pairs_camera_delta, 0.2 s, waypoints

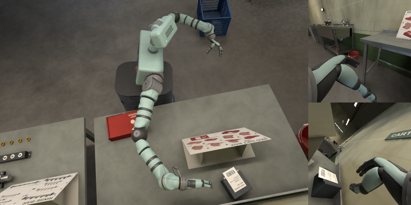R 262 416 992, 74 36 57, 66 -23 -71, 33, tips 13 17 104, 18 62 105, 4 62 105. L 479 -392 1575, -17 91 37, -94 -27 22, 81, tips 13 10 103, 18 -89 104, 3 -90 105. Base. Camera 2096, -9 -43 -90

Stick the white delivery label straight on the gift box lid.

R: position x=+54 y=-2 z=+84 rotation rx=-1.2 ry=+2.7 rz=-14.2 grip=+3 thumb thumb_x=+0 thumb_y=-1 thumb_z=+0 index index_x=+0 index_y=+1 index_z=+0 middle middle_x=+0 middle_y=+1 middle_z=+0 | L: position x=+0 y=+0 z=+0 rotation rx=-0.2 ry=+0.0 rz=-0.1 thumb thumb_x=+0 thumb_y=+0 thumb_z=+0 index index_x=+0 index_y=+0 index_z=+0 middle middle_x=+1 middle_y=+0 middle_z=+1 | base forward=+0 left=+0 turn_left=+0.0
